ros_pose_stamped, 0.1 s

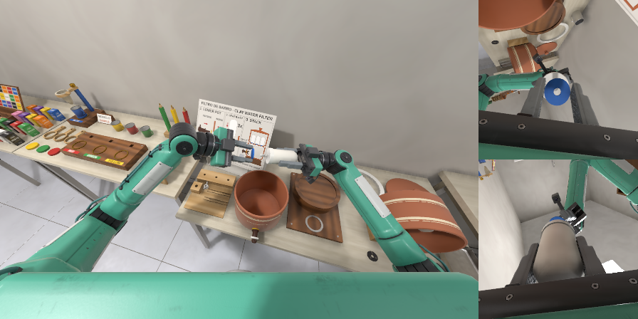R 497 -141 373, -2 99 15, -100 -2 3, 49. L 498 -31 389, 22 -85 -48, 87 -6 50, 35. Base. Head 0 48. Camera 134 -1 768, 67 0 -75, 0 -100 0
right_pose: {position: {x: 0.4973, y: -0.1412, z: 0.3735}, orientation: {x: -0.457, y: 0.465, z: 0.549, w: 0.523}}
right_gripper: {position: 0.0492}
left_pose: {position: {x: 0.4982, y: -0.0308, z: 0.3891}, orientation: {x: 0.707, y: 0.492, z: -0.179, w: 0.476}}
left_gripper: {position: 0.0349}
base: {forward: 0.0000, left: 0.0000, turn_left: 0.000}
head: {pan: 0.000, tilt: 0.838}

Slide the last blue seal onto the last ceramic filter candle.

right_pose: {position: {x: 0.4973, y: -0.1412, z: 0.3739}, orientation: {x: -0.457, y: 0.465, z: 0.549, w: 0.523}}
right_gripper: {position: 0.0390}
left_pose: {position: {x: 0.4968, y: -0.0488, z: 0.3840}, orientation: {x: 0.706, y: 0.491, z: -0.179, w: 0.477}}
left_gripper: {position: 0.0316}
